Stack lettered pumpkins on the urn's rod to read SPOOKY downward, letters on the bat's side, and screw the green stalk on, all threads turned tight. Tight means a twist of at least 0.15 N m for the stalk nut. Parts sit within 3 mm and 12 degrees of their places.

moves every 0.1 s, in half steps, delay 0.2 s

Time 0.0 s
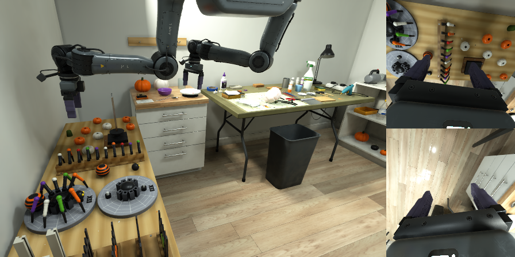C525 R494576561493600499421495562094e574532513 L378578455493600504474494596094e467533472

hold
B500500501
B501499505
B501498511
B501496516
B502495521
B503494526
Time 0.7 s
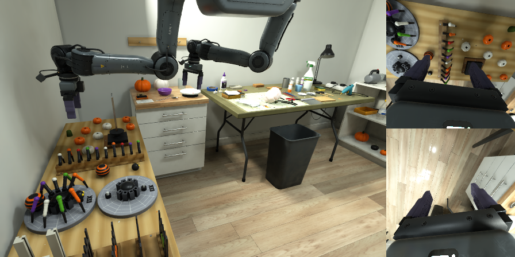C525 R493576560493600499420495560094e574532515 L379578452493600504472494596094e467533470

B503493531
B504492536
B504491541
B505490545
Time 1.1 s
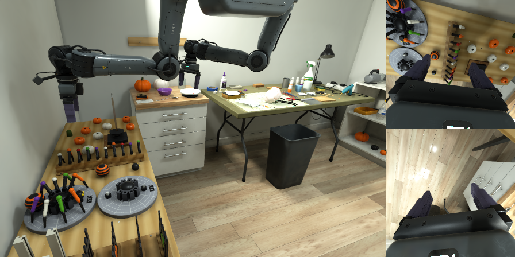C525 R488576558493600498415495553094e572532521 L384578441493600503464494593094e470533466

B505489549
B506489553
B506488558
B507487562
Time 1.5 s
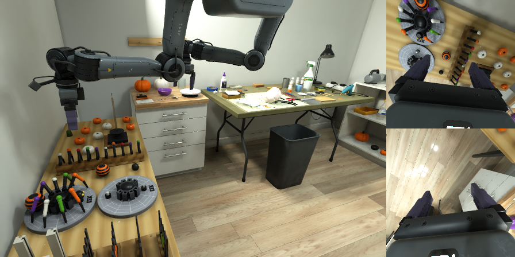C525 R479576554493600497408495540094e568532529 L394578423492600502451494587094e476533460

B507486565
B507485568
B508484571
B508484574
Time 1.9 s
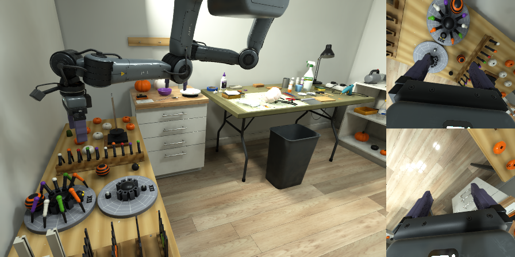C525 R469576546494600496402495521094e560532539 L410578401492600501435494576094e484533453

B508484576
B509483578
B509483580
B509482581
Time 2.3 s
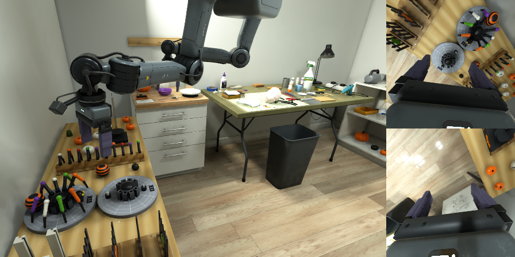C525 R459576535495600495400495499094e550532549 L436578380492600499419494559094e495533448

B509482583
B510482584
B510482584
B510482584
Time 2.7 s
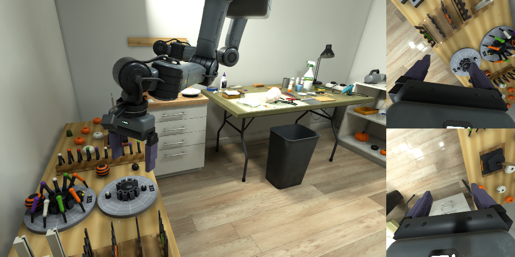C525 R452576520497600494404495473094e535532557 L468578364493600497407494536094e509533445

B509482585
B509482585
B509482584
B510482582
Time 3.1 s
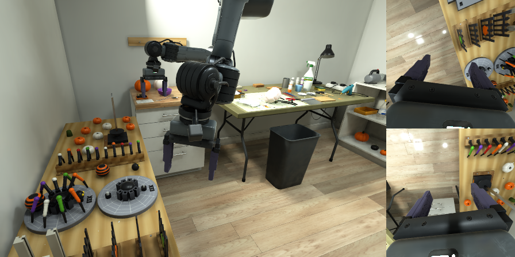C525 R448576506498600493412495452094e523532560 L500578357493600495401494514094e519533445

B509482580
B509483579
B509484577
B508484575
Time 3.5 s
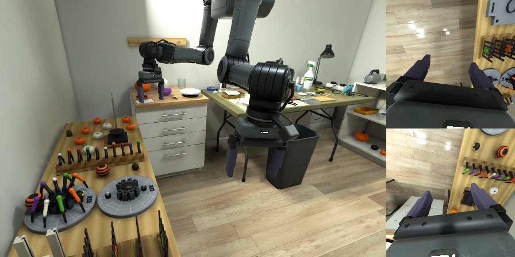C525 R449576489500600493427495432094e507532561 L536578359495600494401494489094e532533448

B508484572
B508485570
B507486567
B507487563
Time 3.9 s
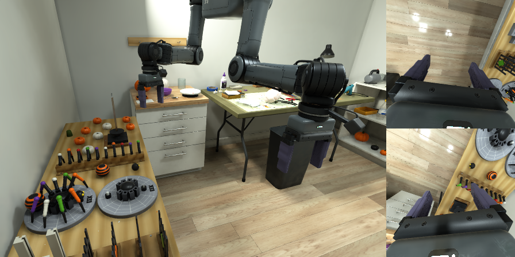C525 R453576473502600493447495415094e490532557 L571578369497600493407494464094e546533456

B506487559
B506488555
B505489551
B505490547
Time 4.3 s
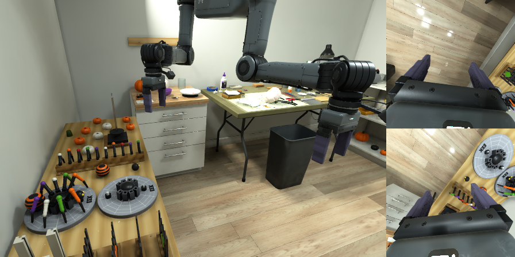C525 R459576462503600494465495407094e480532551 L595578382498600492416494447094e553533462

B505490543
B504491538
B503493533
B503494528
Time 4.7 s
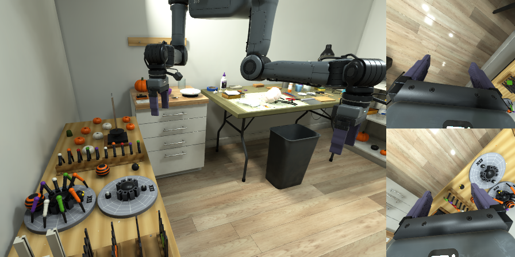C525 R464576455504600494477495403094e474532547 L609578394499600492423494436094e557533467

B502495523
B502496518
B501497513
B501498508
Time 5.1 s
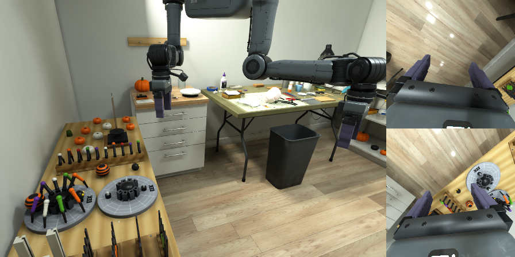C525 R469576451504600494486495401094e469532543 L618578403500600492430494429094e560533472

hold
hold
hold
hold
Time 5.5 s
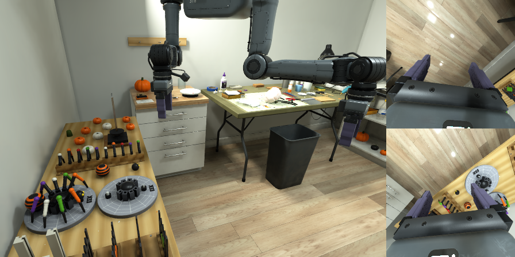C525 R470576450504600494488495401094e469532543 L620578406500600492431494428094e560533472

R488508524500480500500
R474518552501460502500
R464528575502446503500
R459530581500436503500
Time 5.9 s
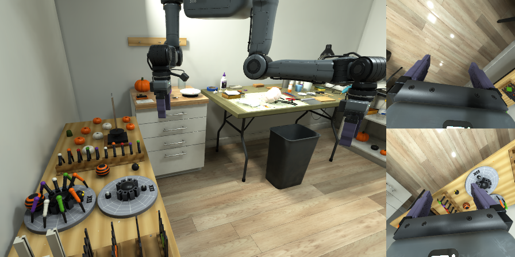C525 R468577453505600495499495400094e469532544 L620578405500600492431494428094e560533472

R458532587501432502500
R459532589501432502500
R458532587501432502500
R458532587503432500500
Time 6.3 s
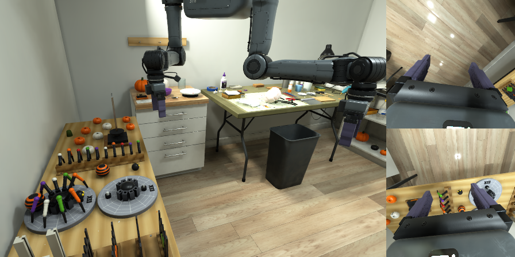C525 R458584474505600498551496414094e473534564 L620578405500600492431494428094e560533472

R458532587504430499500
R458532587506430498500
R457532588508432497500
R457530588509432498500
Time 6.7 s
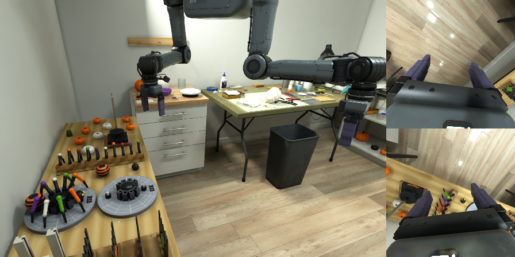C525 R448592494505600504588497452094e479532575 L620578405500600492431494428094e560533472

R455530589513432500500
R453530591518432501500
R455530589522434503500
R457530588526436505500
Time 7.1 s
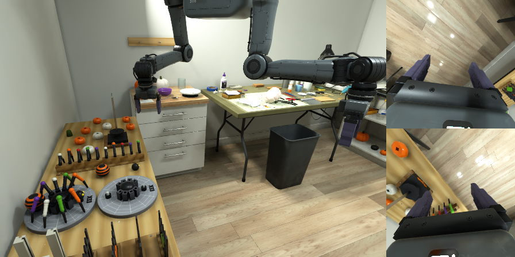C525 R438598513501599515600498502094e478531582 L620578405500600492431494428094e560533472

R454528585527436509500
R452526582527436512500
R450524580526438515500
R454524575525442519500
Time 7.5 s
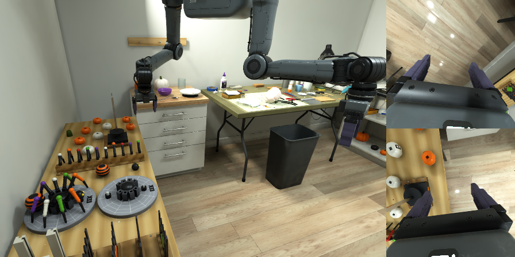C525 R428605532483593531586499550094e459527595 L620578405500600492431494428094e560533472

R460520563519452518500
R468516550515462516500
R475514539512466516500
R476514538509468516500
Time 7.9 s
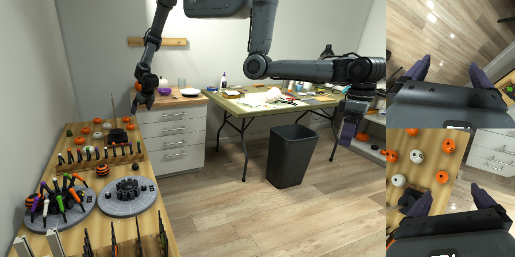C525 R420609546460585534564500577094e434518600 L620578406500600492431494428094e560533472

R477512540508470514500
R481512537508472514500
R484512535508472514500
R481510535508472514500
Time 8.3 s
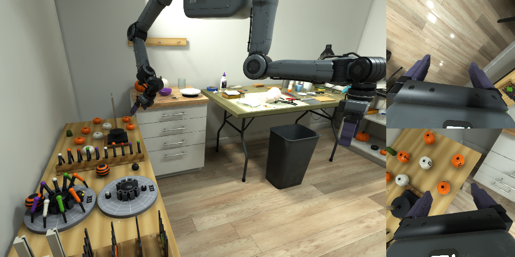C525 R414612555440575527542501591094e410506588 L620578405500600492431494428094e560533472

R479510536506472515500
R482508529505476514500
R489504516503486508500
hold
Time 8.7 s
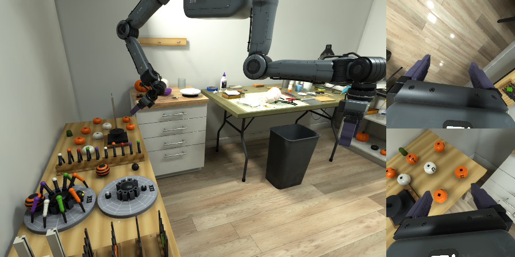C525 R409614561428568517524501597094e404504577 L620578405500600492431494428094e560533472

hold
hold
hold
hold
hold
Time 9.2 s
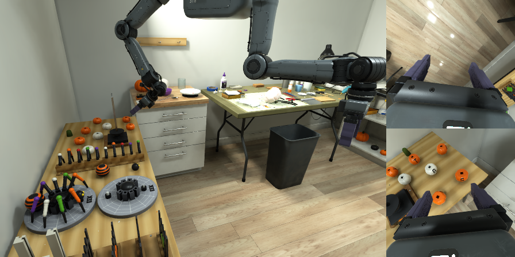C525 R409614562426566515520500598094e403504573 L620578405500600492431494428094e560533472

Re498496507
hold
Re497494510
R502500499
hold
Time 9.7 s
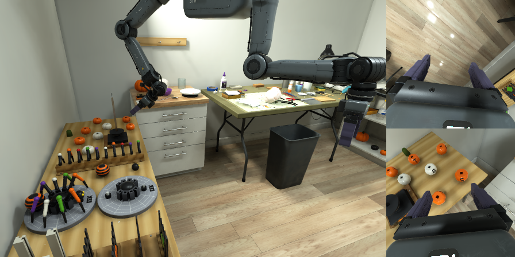C525 R409614562427566515521500598094e403504574 L620578405500600492431494428094e560533472

hold
Re505504506
hold
Re509508508
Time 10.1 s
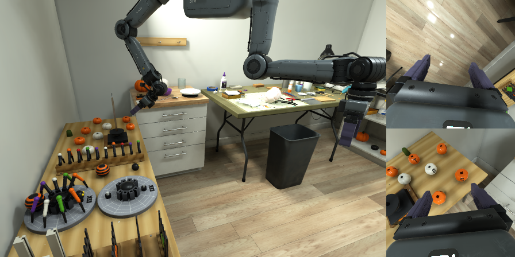C525 R409614562426566515521500598094e403503575 L620578405500600492431494428094e560533472

hold
Re512514503
Re517518502
Re518516504
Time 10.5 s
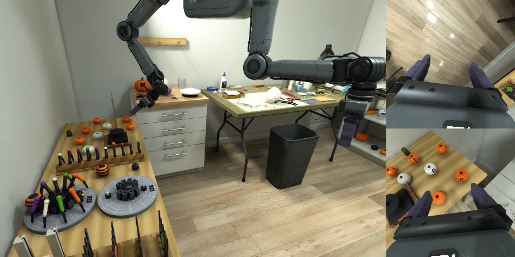C525 R409614562427566516521500598094e404504577 L620578405500600492431494428094e560533472

Re518516504
Re520518507
Re523520510
Re527520512
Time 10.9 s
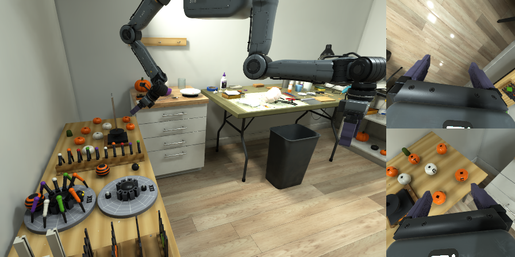C525 R409614562427566515521500598094e408508579 L620578405500600492431494428094e560533472

Re528520517
R490500490500494500480e521510517
R468500471500482500500
R447498453500470500500
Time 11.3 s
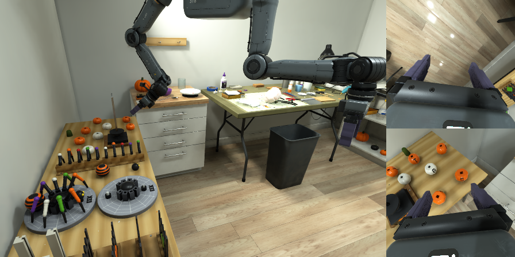C525 R408614561427566514519500598094e414512583 L620578405500600492431494428094e560533472

R432498436500462500500
R427498427499458498500
R424496427499456496500
R426496428500456497500
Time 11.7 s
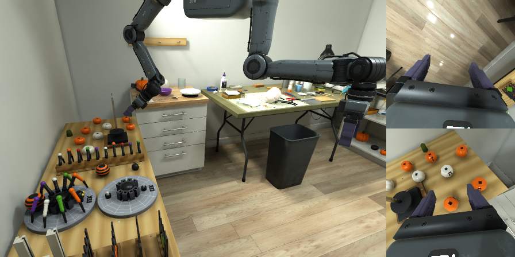C525 R396614550425566497496500600074e411508585 L620578405500600492431494428094e560533472

R426496428500456497500
R427498427500456497500
R427498427500456497500
R428498429500456497500
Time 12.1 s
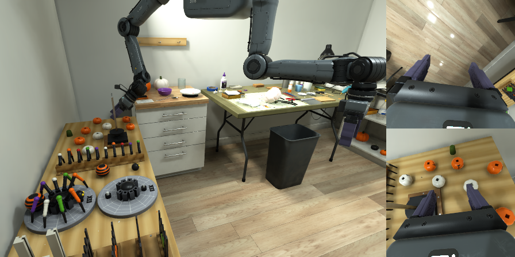C525 R378613532432568471459499591074e402498585 L620578405500600492431494428094e560533472

R430496430500456497500e476476475
R431496432500456497500e480484467
R431496429500456497500e487494467
R441498439502462499500
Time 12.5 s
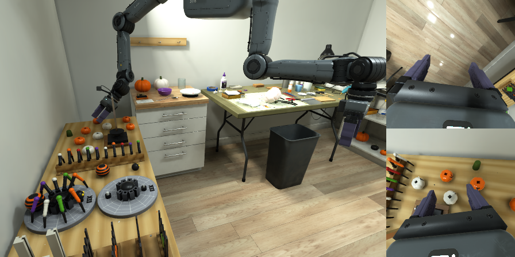C525 R364613518445569453435500576074e398495582 L620578405500600492431494428094e560533472

R455498454500470500500
R471498469500480500500
hold
R498498497
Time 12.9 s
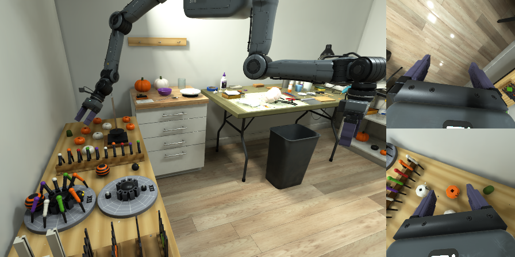C525 R351612506460569440416500555074e396495573 L620578405500600492431494428094e560533472

hold
R500500500
R500504500 L500504500
R500518500e500516500 L500516500e500516500
R500532500e498532501 L500532500e499534498
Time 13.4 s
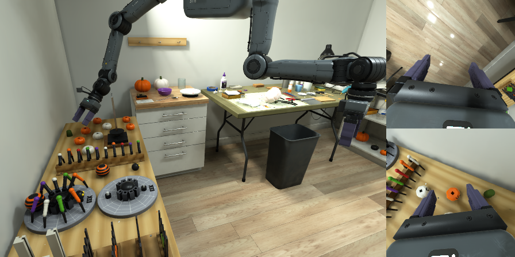C525 R351612505460569440416500555074e396495573 L620578405500600492431494428094e560533472

R501542502e498540501 L500542500e499542498
R500540500e498540501 L500540500e499542498
R500530500e498532501 L500530500e499534498
R500514500e498514504 L500514500e499518498
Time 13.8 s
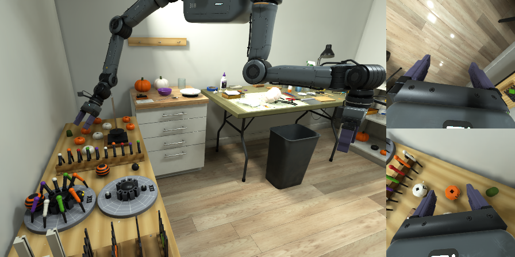C525 R351620505460569440416500555074e396503573 L620586405500600492431494428094e560541472

hold
hold
hold
hold
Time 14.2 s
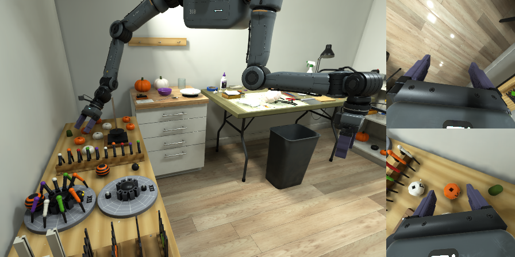C525 R351622505460569440416500555074e396505573 L620589405500600492431494428094e560543472

R494522489
R487544480
R491550474500498497500
R489544478
R488536484
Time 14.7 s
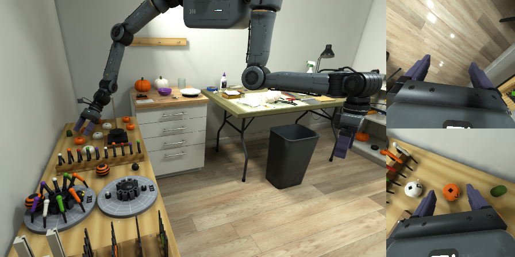C525 R350629502461569439416500554074e401514566 L620589405500600492431494428094e560543472

R493530488500502500473
R497518492
hold
R497500502501500502500
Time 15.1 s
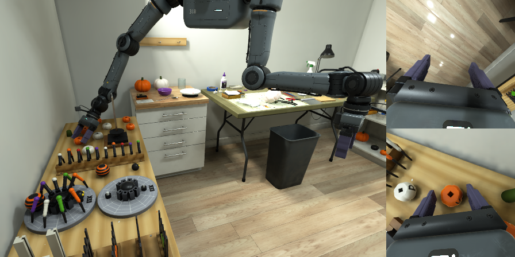C525 R348636499462570439416501554074e411523557 L620589405500600492431494428094e560543472

R498500501
hold
hold
hold
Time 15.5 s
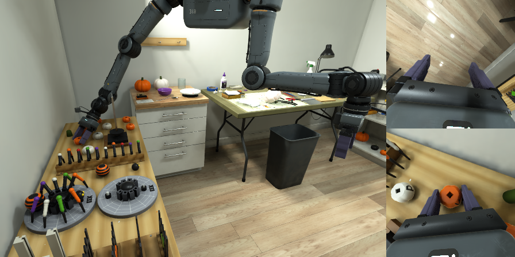C525 R347636499461570440416500554052e411523557 L620589405500600492431494428094e560543472

hold
R500496500e505498496 L500496500
R500484500e505486496 L500482500e500482500
R502466499e500468500 L500466500e500468500
R500454500e489450506 L500454500e499458498
R500448500e481442512 L500450500e496456495
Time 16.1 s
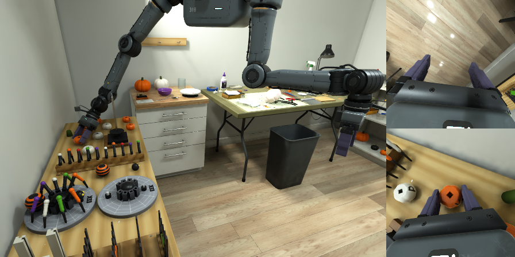C525 R347634499461570440416500554051e411522557 L620586405500600492431494428094e560541472

R500450500e486446511 L500454500e496458495
R497456500e498458501 L500458500e500458500
R500470500e520476487 L500468500e505460506
R502486499e525494483 Le505474506
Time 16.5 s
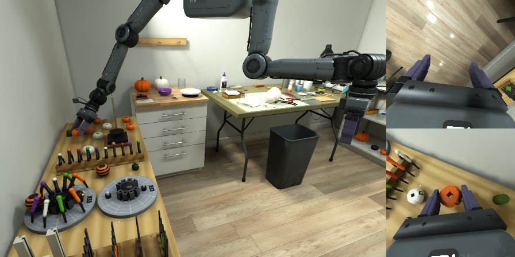C525 R347622499461570440416500554051e408508559 L620574405500600492431494428094e559530471

Re513502490 L500498500
hold
hold
R498500501
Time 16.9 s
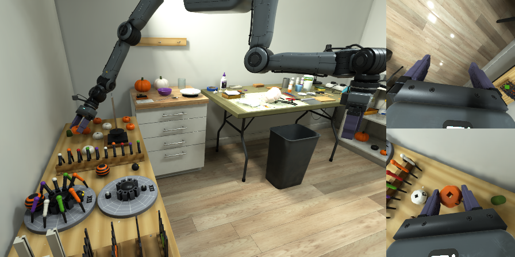C525 R348620499461570440416500554051e412507556 L620572405500600492431494428094e560526472

R501498502
R504484499500506500500
R506468498500514500500
R509458498500518500500
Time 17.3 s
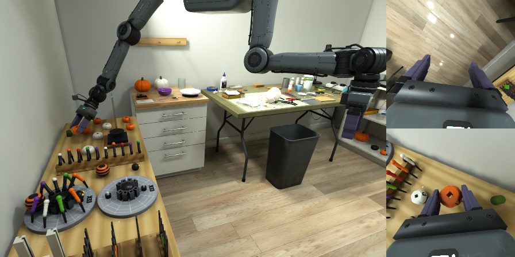C525 R348619499461570440416500555051e411507557 L620572405500600492431494428094e560526472

R518444497500524500500
R524426495499532498500
R528414491499538498500
R534410489500542500500
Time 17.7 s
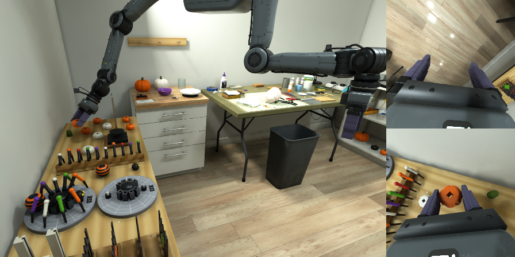C525 R351608498451570448427500568051e400494566 L620572405500600492431494428094e560526472

R539412488500544500500
R539414488500546500500
R542418486500548500500
R549420482500550500500
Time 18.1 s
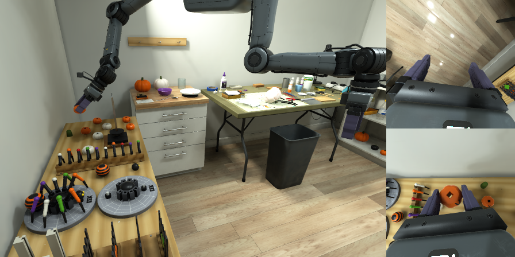C525 R359586496436570469456500590051e393482576 L620572405500600492431494428094e560526472

R552432483500548500500
R554446484500544500500
R558458491500540500500
R574468504500540500500
